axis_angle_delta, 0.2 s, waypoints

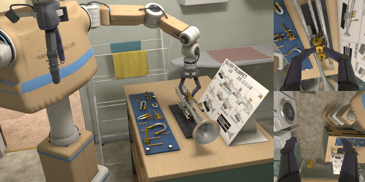R 297 -258 569, 0 0 -100, -57 82 0, 126, tips 0 -74 146, 0 74 147. L 431 472 156, -1 0 -100, 93 36 0, 16, tips 0 17 144, 0 -16 145. Base. Camera 728 -716 784, -40 80 -44, 91 42 -6

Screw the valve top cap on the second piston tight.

right position: 0.0 0.0 0.0; rotation: 0.97 -0.06 -0.22 0.1
left position: 0.0 -0.1 0.1; rotation: 0.00 0.00 -1.00 21.4; gripper: 0.1; thumb: 0.0 -1.9 -0.8; index: 0.0 2.8 -1.4
base: 0.0 0.0 0.0
